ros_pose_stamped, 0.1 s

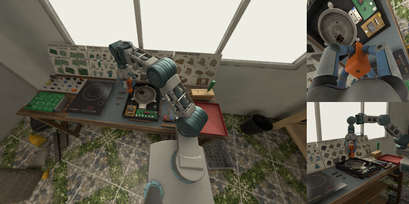R 530 376 222, 1 0 -100, -6 100 0, 35, tips 0 -28 156, 28 0 157, 0 26 157, -26 0 157. Base. Head 3 55. Camera 11 166 761, 57 3 -82, 5 -100 0
pose: {position: {x: 0.5304, y: 0.3763, z: 0.2222}, orientation: {x: -0.028, y: 1.000, z: 0.000, w: 0.003}}
gripper: {position: 0.0348}
thumb: {thumb_x: 0.0000, thumb_y: -0.0279, thumb_z: 0.1564}
index: {index_x: 0.0279, index_y: 0.0000, index_z: 0.1568}
middle: {middle_x: 0.0000, middle_y: 0.0258, middle_z: 0.1573}
ring: {ring_x: -0.0258, ring_y: 0.0000, ring_z: 0.1572}
base: {forward: 0.0000, left: 0.0000, turn_left: 0.000}
head: {pan: 0.054, tilt: 0.961}

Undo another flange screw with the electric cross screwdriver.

pose: {position: {x: 0.5306, y: 0.3762, z: 0.2166}, orientation: {x: -0.029, y: 1.000, z: -0.001, w: -0.001}}
gripper: {position: 0.0198}
thumb: {thumb_x: 0.0000, thumb_y: -0.0007, thumb_z: 0.1431}
index: {index_x: -0.0150, index_y: -0.0030, index_z: 0.1258}
middle: {middle_x: 0.0010, middle_y: -0.0182, middle_z: 0.1243}
ring: {ring_x: 0.0172, ring_y: -0.0030, ring_z: 0.1262}
head: {pan: 0.053, tilt: 0.959}
